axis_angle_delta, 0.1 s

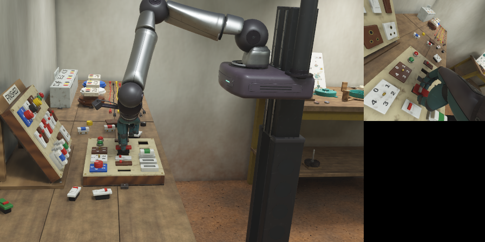R 497 42 74, -1 -1 -100, 0 -100 1, 19, tips 15 28 124, 23 62 125, 6 62 125, -10 43 56, -22 42 51. Base. Camera 549 1355 559, -18 -94 -28, -98 17 6

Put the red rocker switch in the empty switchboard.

position: 0.0 0.0 -0.2; gripper: 0.5; thumb: 0.1 1.6 -0.4; index: -0.1 -0.8 -0.3; middle: -0.1 -0.8 -0.3; ring: 0.0 -0.1 0.0; little: 0.0 0.0 0.0
base: 0.0 0.0 0.0
